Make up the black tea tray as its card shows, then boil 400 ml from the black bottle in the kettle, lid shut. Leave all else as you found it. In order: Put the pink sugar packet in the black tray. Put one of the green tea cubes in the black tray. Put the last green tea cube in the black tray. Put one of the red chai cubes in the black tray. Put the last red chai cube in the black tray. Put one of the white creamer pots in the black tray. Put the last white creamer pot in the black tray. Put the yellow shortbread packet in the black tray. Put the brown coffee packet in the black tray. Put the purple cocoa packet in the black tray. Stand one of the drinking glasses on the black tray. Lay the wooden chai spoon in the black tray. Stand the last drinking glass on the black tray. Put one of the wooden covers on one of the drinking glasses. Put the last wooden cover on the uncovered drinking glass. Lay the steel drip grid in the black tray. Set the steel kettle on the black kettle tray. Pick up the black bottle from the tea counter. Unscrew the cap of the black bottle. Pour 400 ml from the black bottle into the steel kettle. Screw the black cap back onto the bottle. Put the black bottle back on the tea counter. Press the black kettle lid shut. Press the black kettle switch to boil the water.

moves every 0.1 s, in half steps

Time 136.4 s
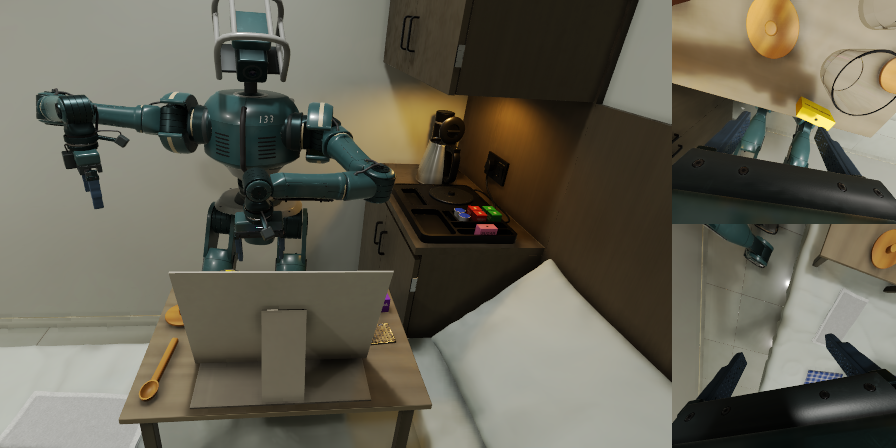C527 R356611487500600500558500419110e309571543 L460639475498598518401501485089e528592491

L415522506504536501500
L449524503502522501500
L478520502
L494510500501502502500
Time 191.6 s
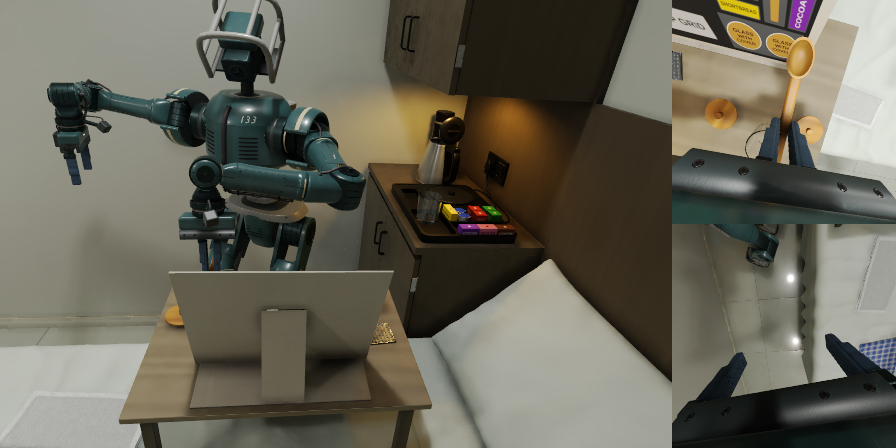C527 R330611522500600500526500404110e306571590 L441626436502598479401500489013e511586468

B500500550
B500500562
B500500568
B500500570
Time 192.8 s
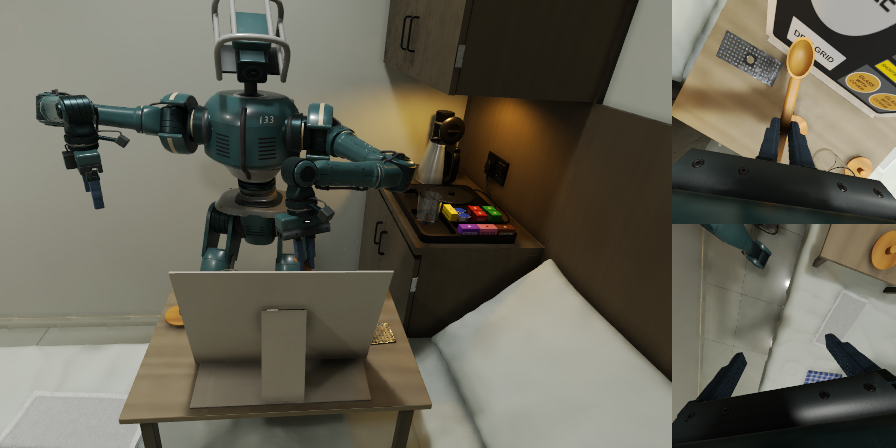C527 R356611486500600500559500419110e309571542 L490626445509598481411500455013e544586500

hold
L514500507500496500500
L531498515500492500500
L560498530500484500500
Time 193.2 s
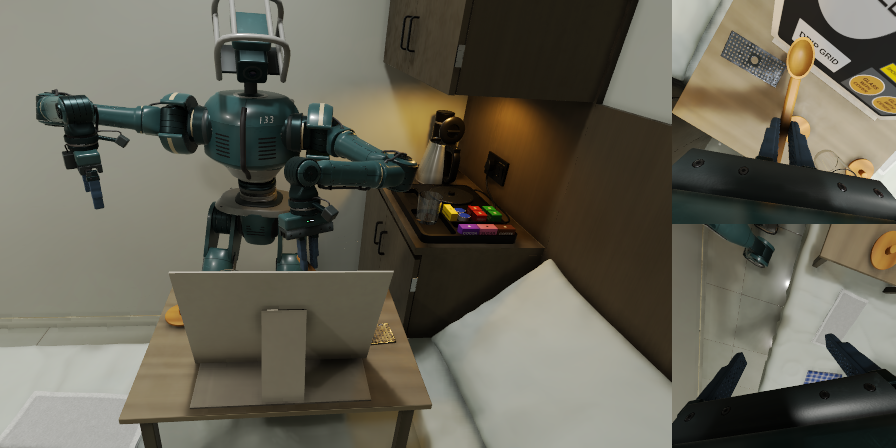C527 R356611486500600500559500419110e309571542 L493626446510598482412500452013e546586501

L585496542500478500500
L609496554500472500500
L620496562500470500500
L623496567500468500500
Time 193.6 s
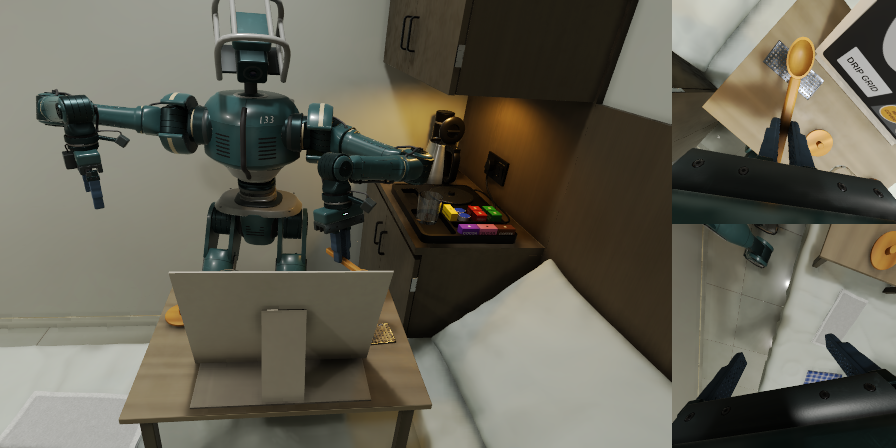C527 R356611486500600500559500419110e309571542 L514625457513598483422500437013e561586517

L622496569502468499500
L620496572502466499500
L619496574502466499500
L612496572500470500500
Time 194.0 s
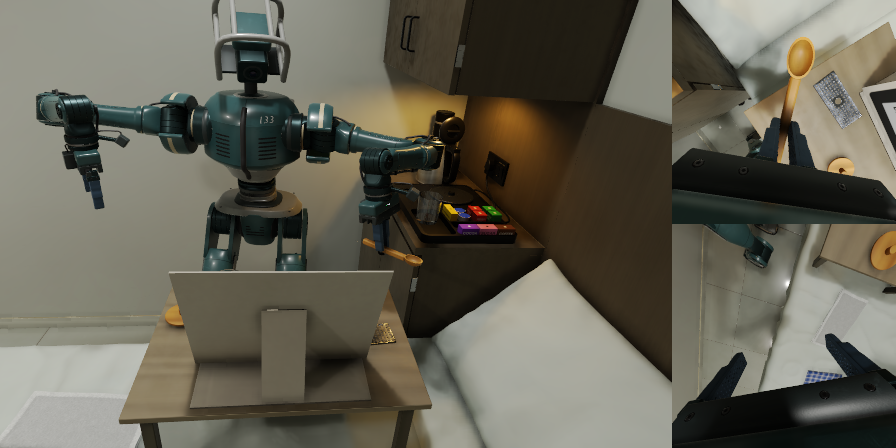C527 R356611486500600500559500419110e309571542 L539625472516598488440500420013e572583540

L601496569500472500500
L576498554501478498500
L554498540501484498500
L546500533500486500500
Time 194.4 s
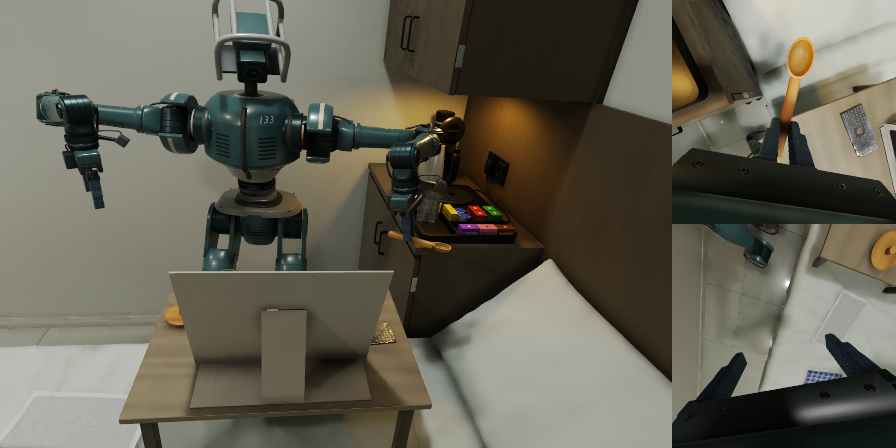C527 R356611487500600500559500419110e309571542 L555624483518598490453500412013e575579558

L551500538500486500500
L570498554500480500500e498488571
L591498569502474499500e493488584
L604498582500470500500e486486588
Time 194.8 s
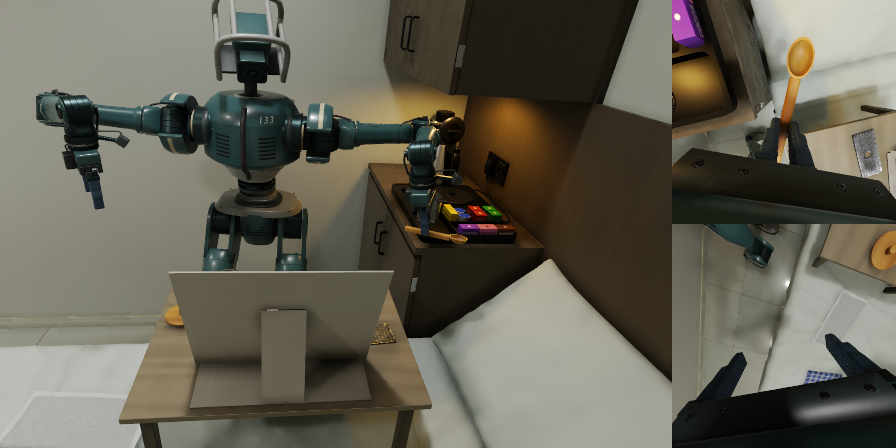C527 R356611486500600500559500419110e309571542 L568624493519598493465500407013e574576572

L605498586500470500500e481484586
L606498590499470498500e478488580
L606498590501472498500e477492570
L607498592502472499500
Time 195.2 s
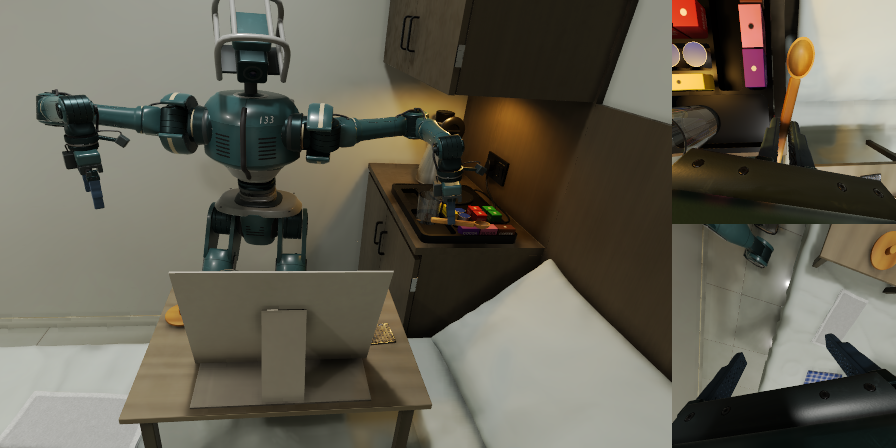C527 R356611486500600500559500419110e309571542 L593624513521598497488500401013e569574589

L603500593500472500500
L593502587500474500500
L579506574501478498500
L554512550501486498500e493504514
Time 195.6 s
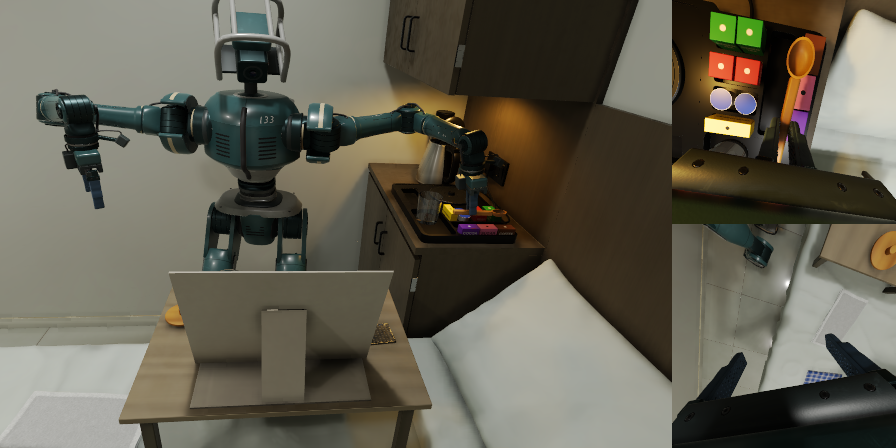C527 R356611486500600500559500419110e309571542 L611624530520598501505500400013e566572597

L529516525499494498500
L511512512500498500500
L503504503
hold
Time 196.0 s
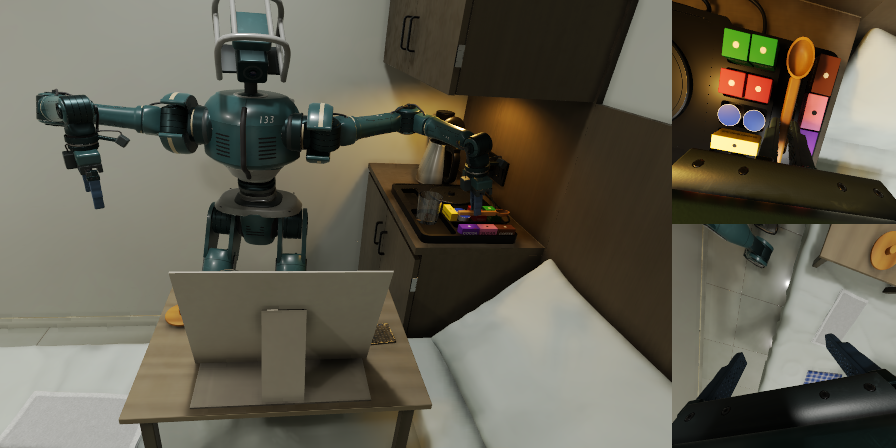C527 R356611486500600500559500419110e309571542 L616627535520598502510500400013e565573598

hold
hold
L498508501
L499516502
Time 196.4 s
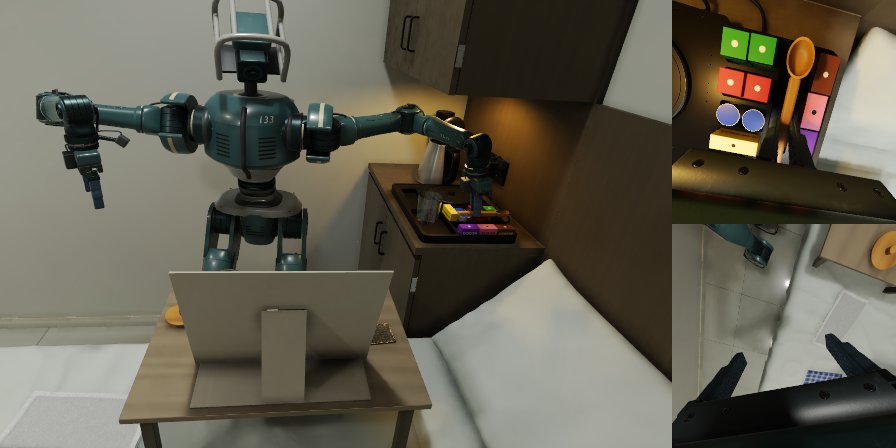C527 R356611486500600500559500419110e309571542 L616628535521598502510500400013e565573598

L499528502
L499538502
L498540501
L500536500
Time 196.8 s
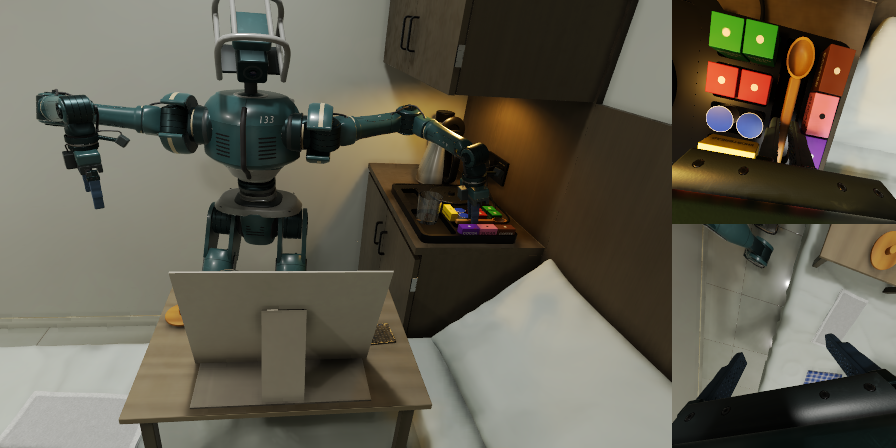C527 R356611486500600500559500419110e309571542 L616635535520598502510500400013e565573598

L500530500
L500526500
L500520500
L500516500e500508500
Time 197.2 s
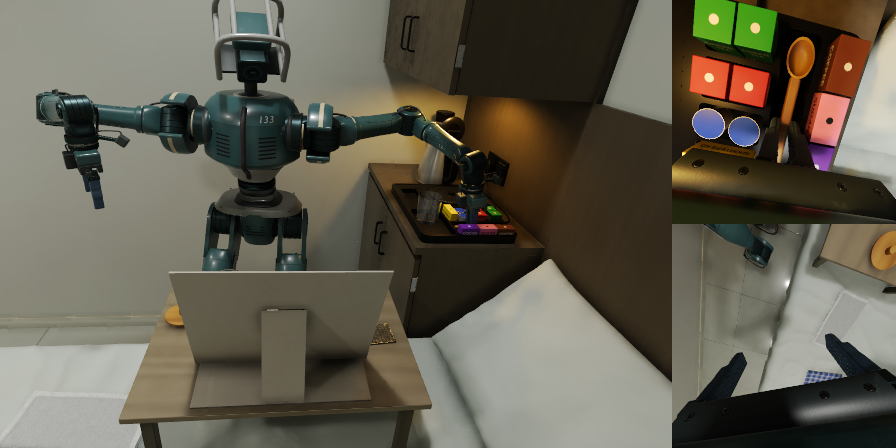C527 R356611486500600500559500419110e309571542 L616640535520598502510500400013e566574597

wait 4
L500500500500500500505
hold
hold
hold
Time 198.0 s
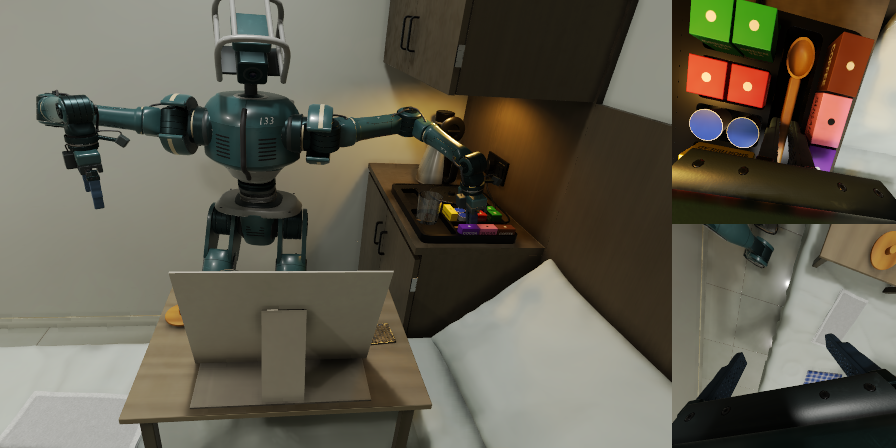C527 R356611486500600500559500419110e309572542 L616641535521598502510500400013e566575597

hold
hold
L500498500
L499486498
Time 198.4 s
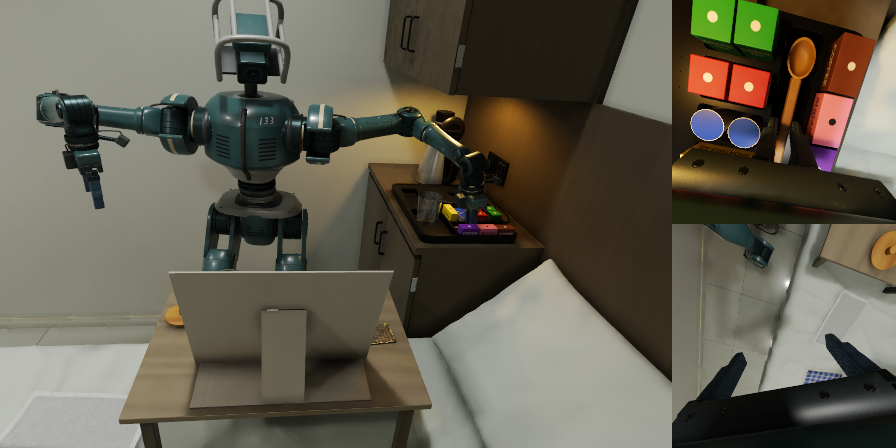C527 R356611486500600500559500419110e309572542 L616641536520598502510500400018e566575597

L499468498
L499446498
L497432495
L484448486500502500500e500496500
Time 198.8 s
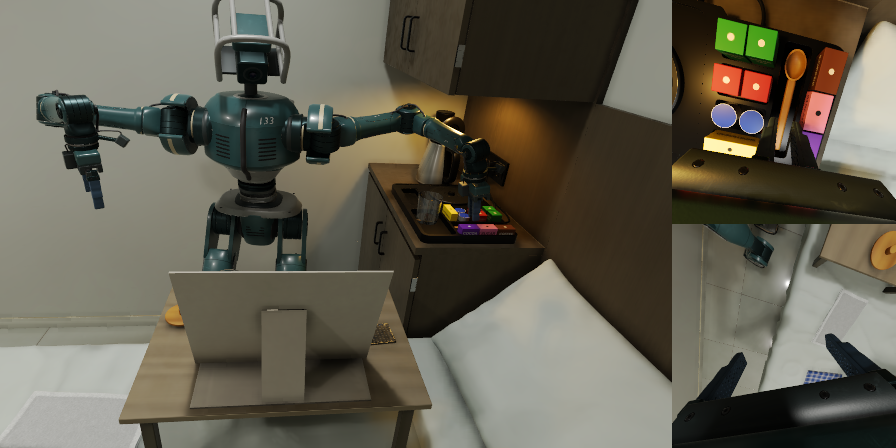C527 R356611486500600500559500419110e309572542 L616631535521598502510500400018e565573598

L465472470501506502500e504502493
L438492446501510502500e509504485
L416498425499514504540e514504474
L401502412499516504540e520506458
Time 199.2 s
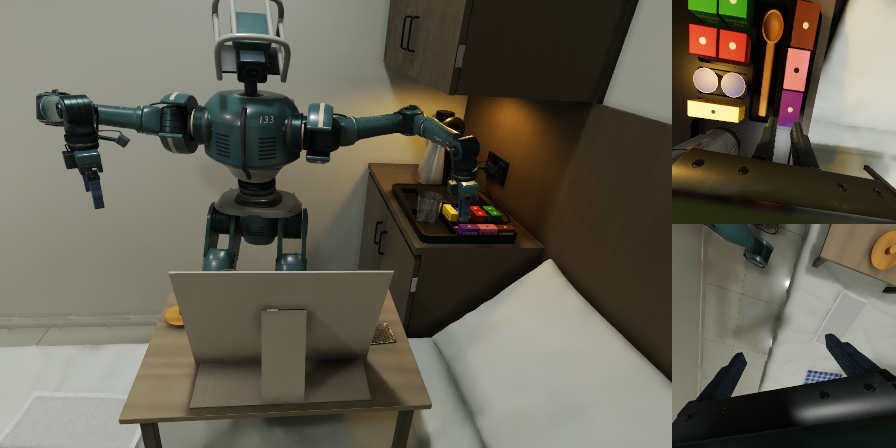C527 R356611486500600500559500419110e309571542 L601627522519598500501500400025e567573595

L394502410502518506540e523508446
L388502413502518506540e524512440
L384502419500518506540
L379502424499516504540
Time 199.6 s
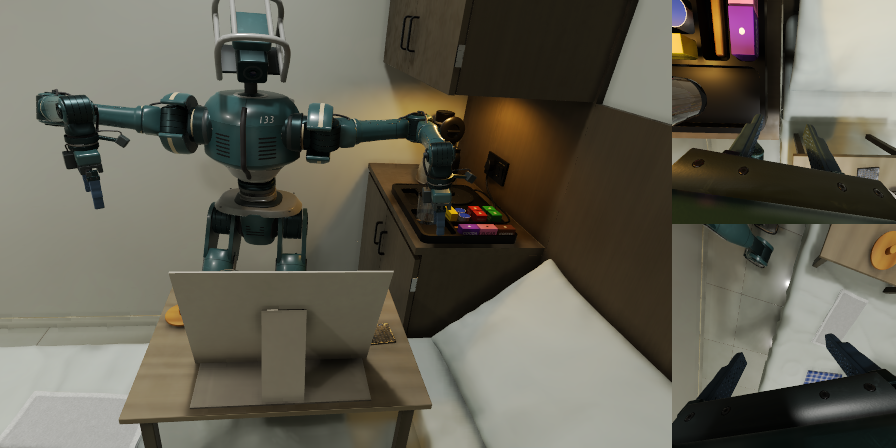C527 R356611486500600500559500419110e309571542 L577628505515599498488500401061e572575582

L376502429502516506538
L375504434502516506500
L374504436500518506500
L380502443499516504500
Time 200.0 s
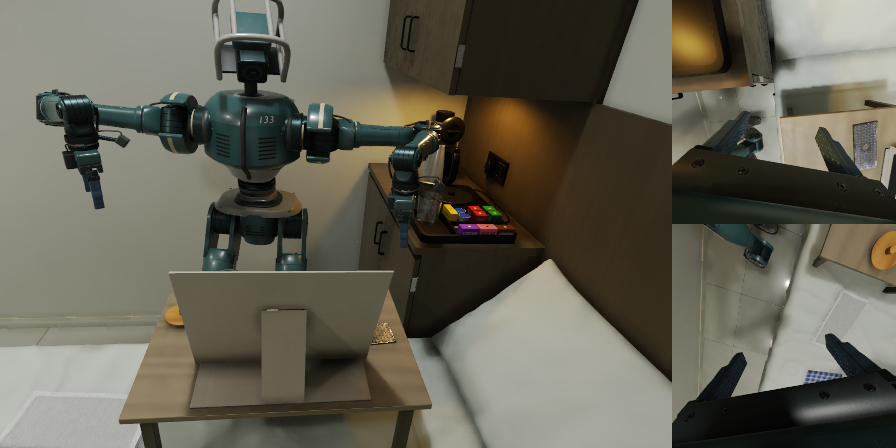C527 R356611486500600500559500419110e309571542 L551628491512599498476500403094e575578563

L390502452501514504500
L414502465501510504500
L435502474501508504500
L442502476501508502500
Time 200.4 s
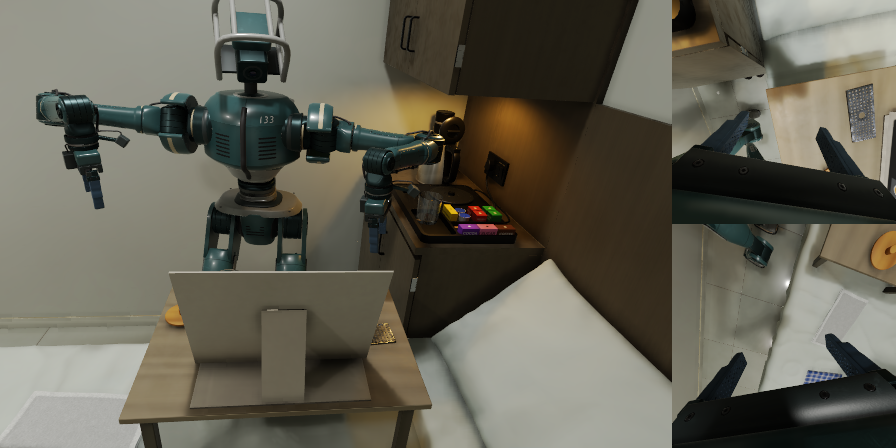C527 R356611486500600500559500419110e309571542 L534628484510600498469501405094e573582546

L433502472501508502500
L408502464499510504500e471506414
L385504456499514504500e459508397
L371504451501516504500
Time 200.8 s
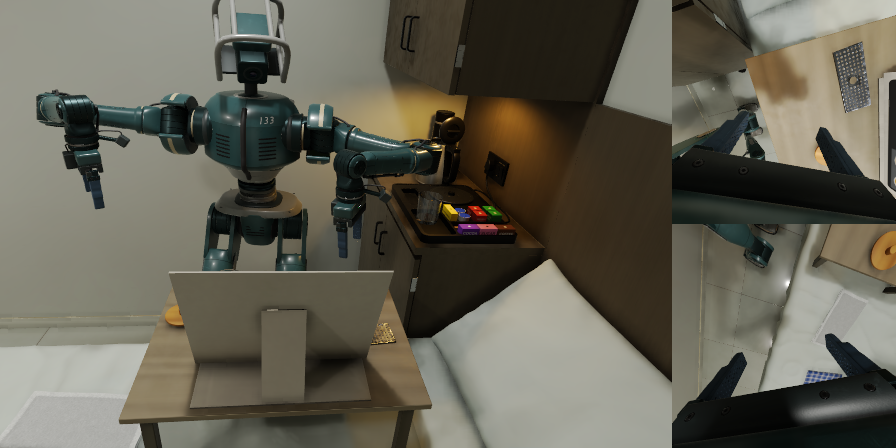C527 R356611487500600500559500419110e309571542 L517629477508600497462500407094e568584529

L368504452501516504500
L364504453501516504500
L364506455501516504500
L365506457501516504500
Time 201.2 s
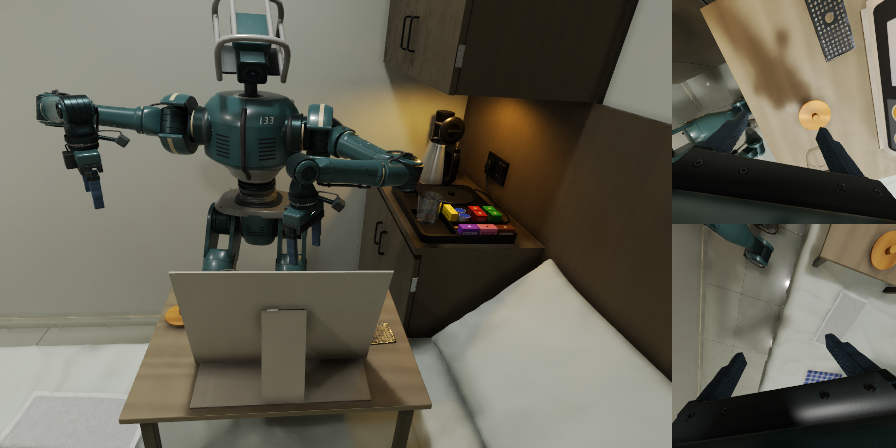C527 R356611486500600500559500419110e309571542 L485630466505600499451501413094e550587505

L365506459502516506500
L364506461502514506500
L366508463501514504500
L375510467499514504500
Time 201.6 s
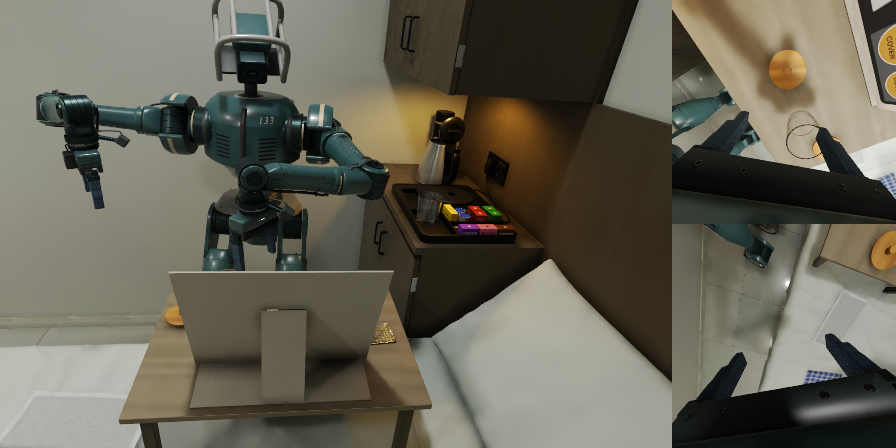C527 R356611486500600500559500419110e309571542 L457631458502600500442501419094e527589490

L392512473499512504500
L427516480501508502500
L460520488501506502500
L486516493
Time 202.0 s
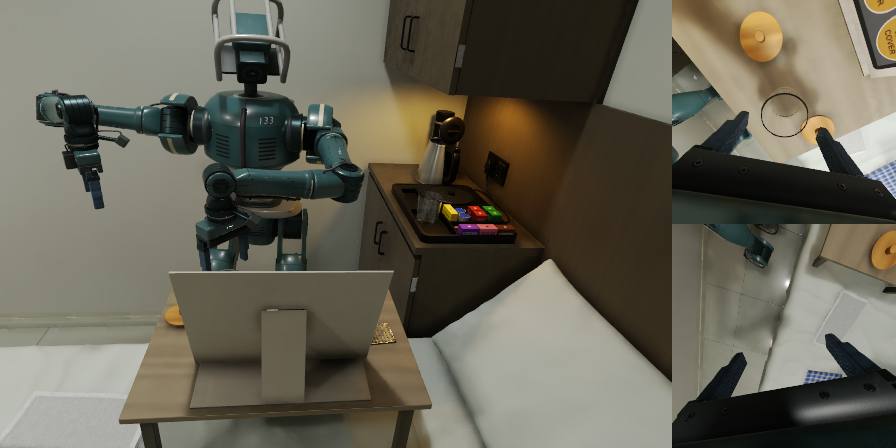C527 R356611486500600500559500419110e309571542 L443635454500600501437501422094e511589485

L498506499
hold
hold
hold
L502508499
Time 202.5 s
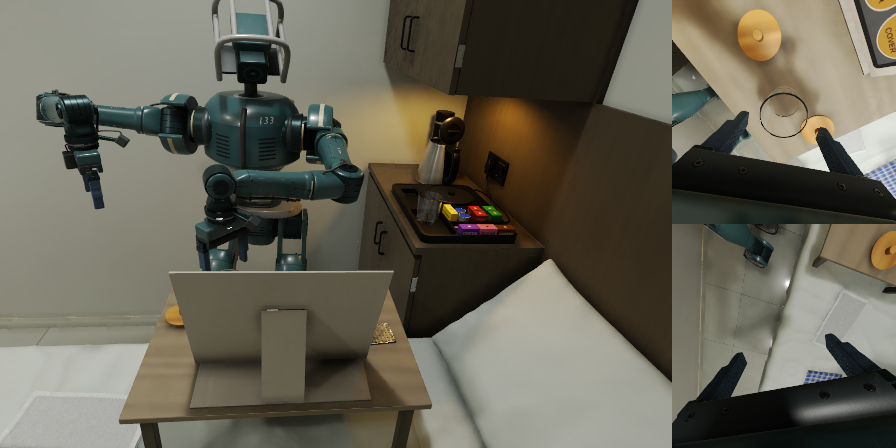C527 R356611486500600500559500419110e309571542 L443635454500600500437500422094e511590485

L502516499
L502530499
L502542499
L502550501
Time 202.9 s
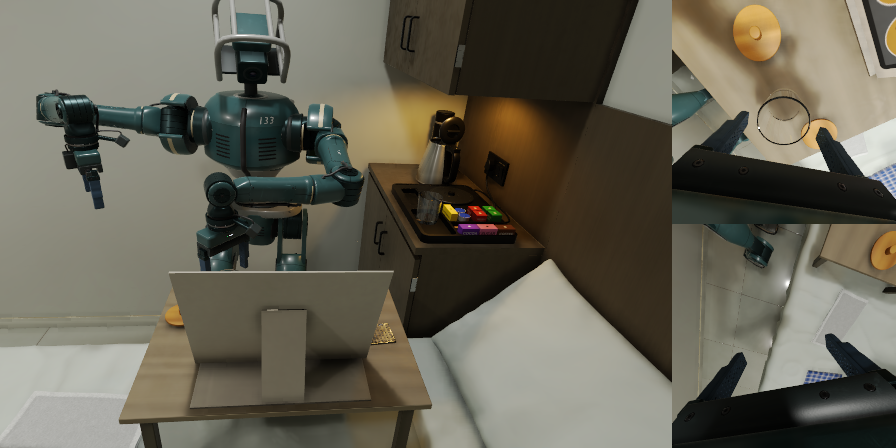C527 R356611486500600500559500419110e309571542 L443641454500600500437500422094e511593486

L502548501
L500536500
L500522500
L500510500
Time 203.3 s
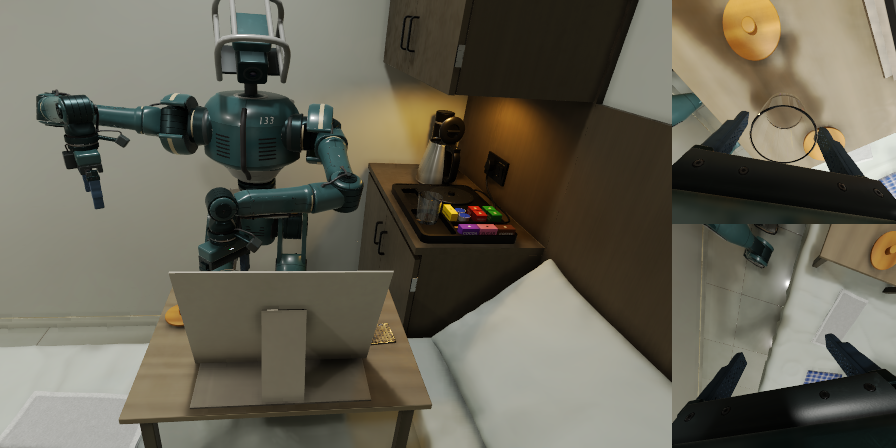C527 R356611486500600500559500419110e309571542 L443648454500600500437500422094e511596486

hold
L500500500
L500500500500500500477
hold
hold
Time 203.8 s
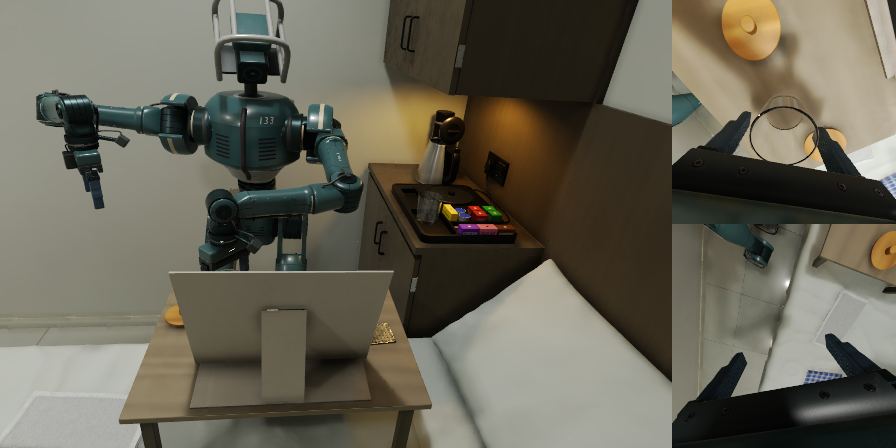C527 R356611486500600500559500419110e309571542 L443649454500600500437500422084e511597486

hold
hold
hold
L500500500500500500495
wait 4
L500486500
L502468499
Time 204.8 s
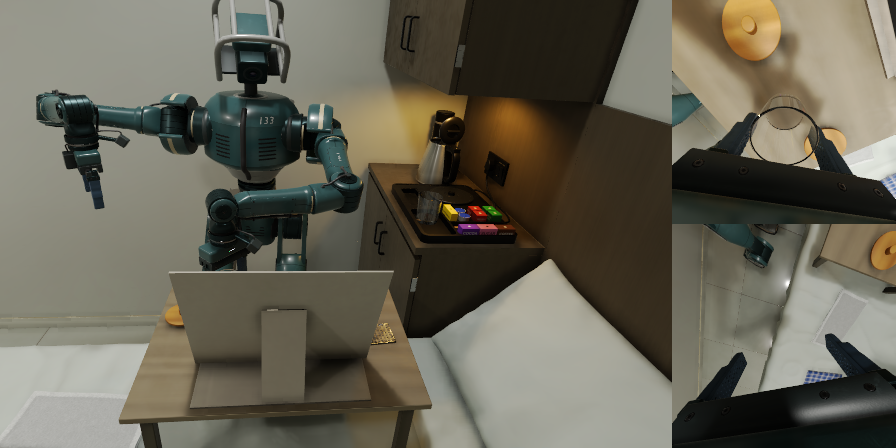C527 R356611486500600500559500419110e309571542 L443648454500600500437500422074e511596486

L511442503
L527426509
L557426520
L587440531
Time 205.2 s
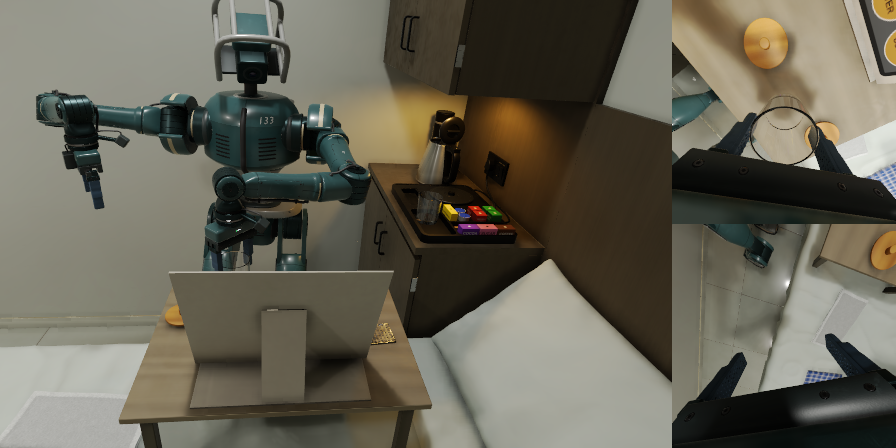C527 R356611486500600500559500419110e309571542 L449635456500600500437500422074e518590487

L610450539
L619454543
L623458544e608478558
L625462542e609476571
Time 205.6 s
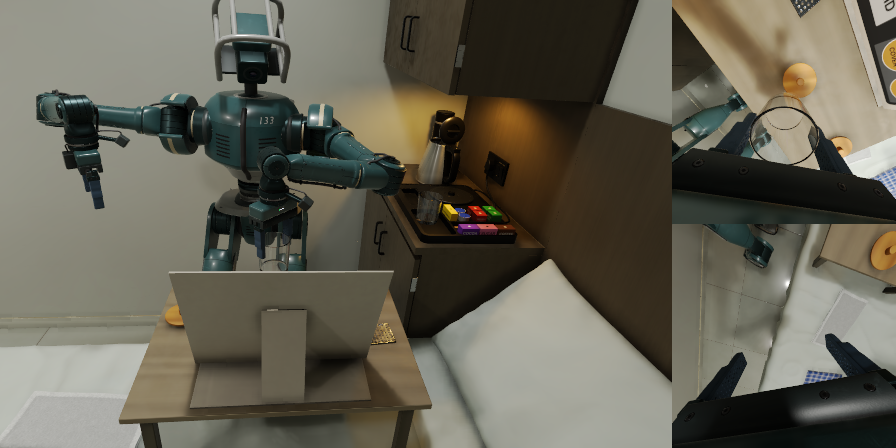C527 R356611486500600500559500419110e309571542 L470626464500600499437499422074e540586497

L629466541
L629470541502500499500
L630468538
L628474539
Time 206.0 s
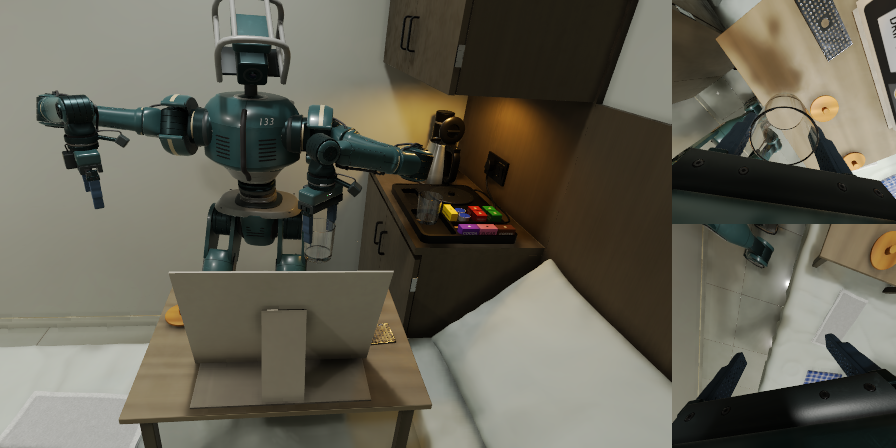C527 R356611486500600500559500419110e309572542 L500619474500600499437500422074e560583515

L612478535502500499500
L591484526
L567488518
L552492515
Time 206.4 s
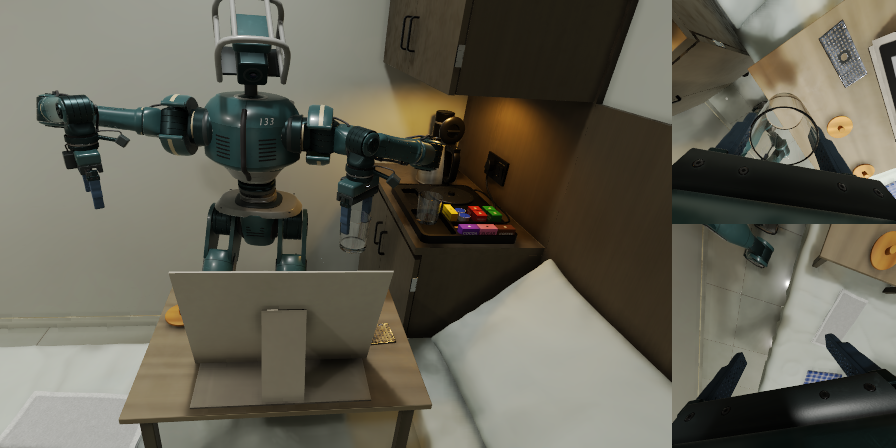C527 R356611486500600500559500419110e309572542 L520615480500600500437500422074e569582532

L559490520500500500500e521488555
L579488527
L603484537
L618484548
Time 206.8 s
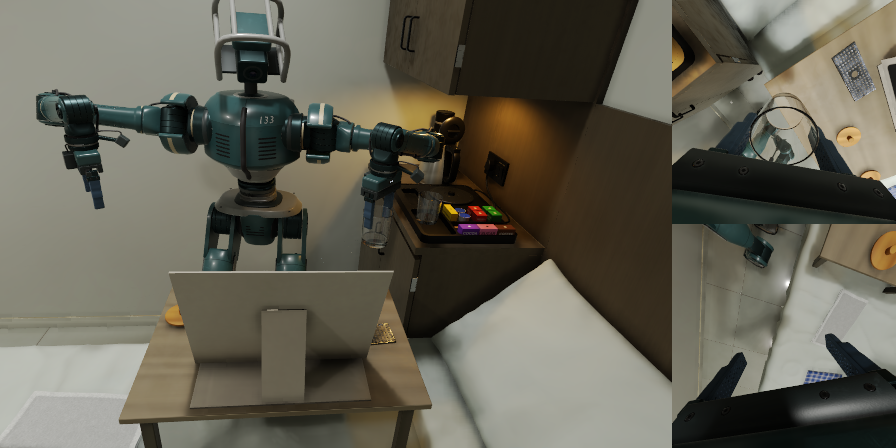C527 R356611486500600500559500419110e309571542 L536613485500600500437500422074e574580547

L621484559
L617486569502500499500
L611488576
L607492586
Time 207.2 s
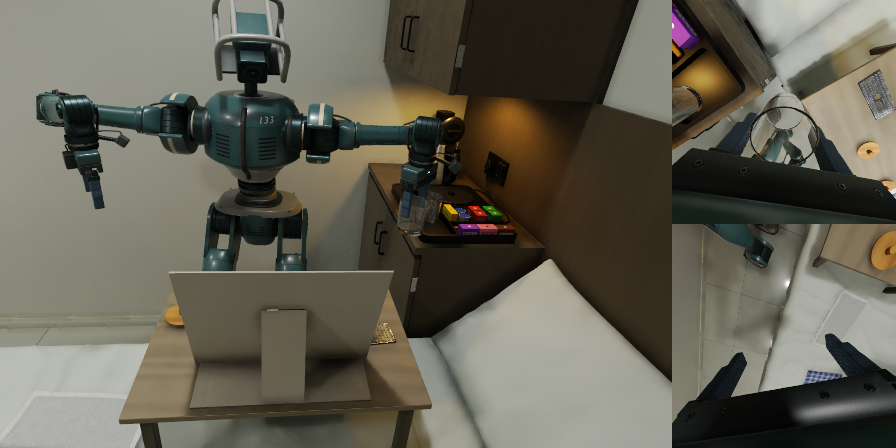C527 R356611486500600500559500419110e309571542 L561611499500600500437500422074e574578569

L598496596500500500500e478478611
L588498601e465452612
L579498597500502500500e461448595
L565500582
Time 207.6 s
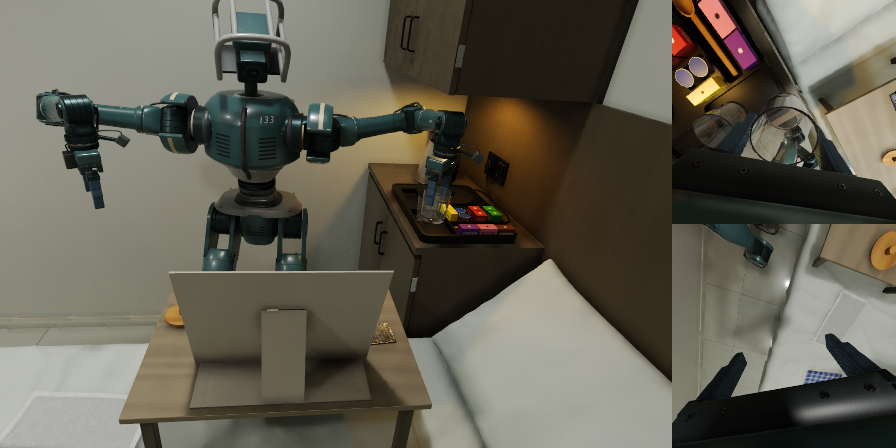C527 R356611486500600500559500419110e309571542 L580610519500600500437500423074e568570592

L543510555
L525516531
L509512512
hold
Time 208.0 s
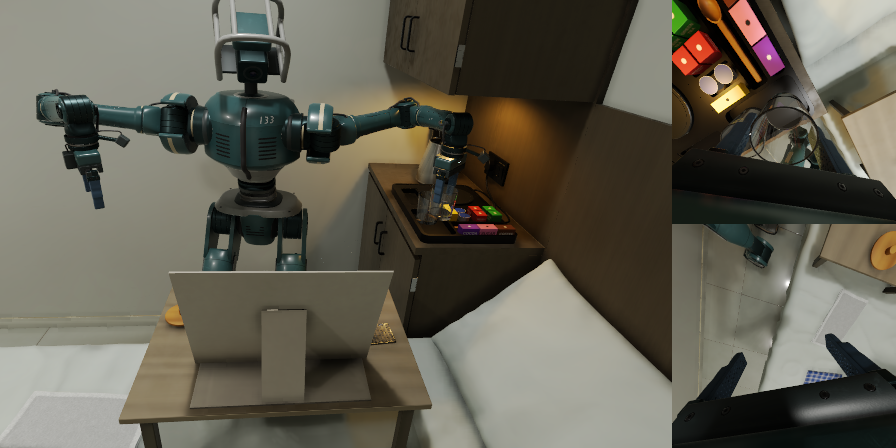C527 R356611486500600500559500419110e309571542 L586613527500600500436500423074e564569599

L500498500
L500498500
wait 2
L498506501
L498516501
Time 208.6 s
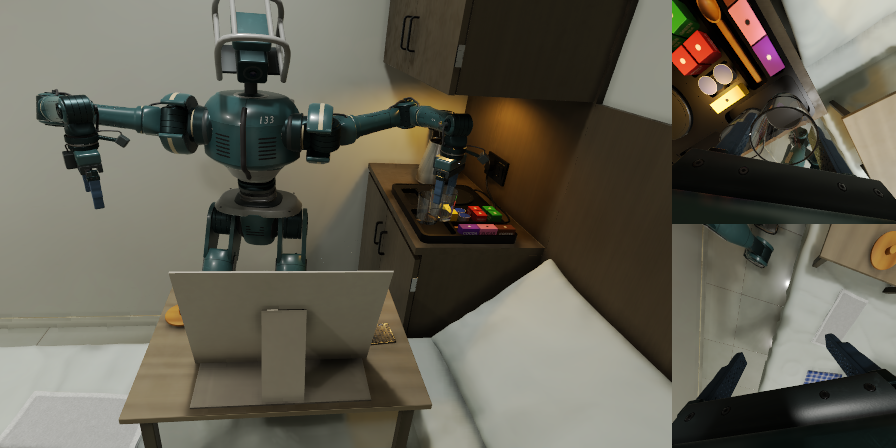C527 R356611486500600500559500419110e309571542 L586614527500600500436500423074e564569599

L498532501
L498542501
L498544501
L499540502
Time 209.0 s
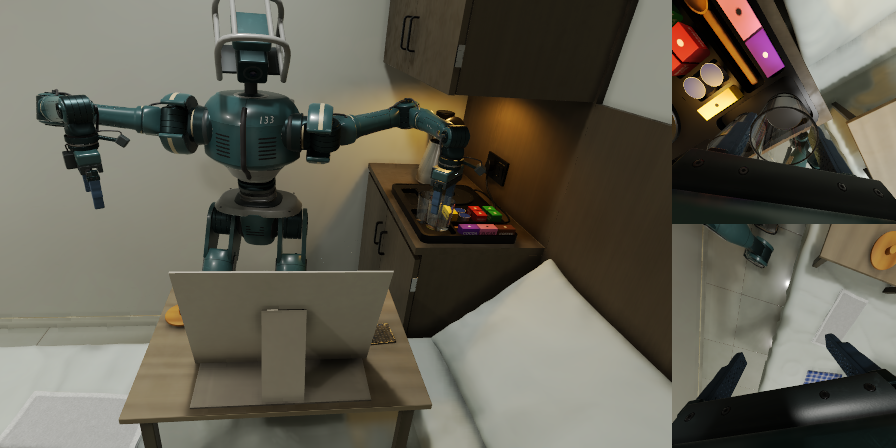C527 R356611486500600500559500419110e309571542 L586623527500600500436500423074e564569599

L501532502
L500526500
L500520500
L498516501e501508502
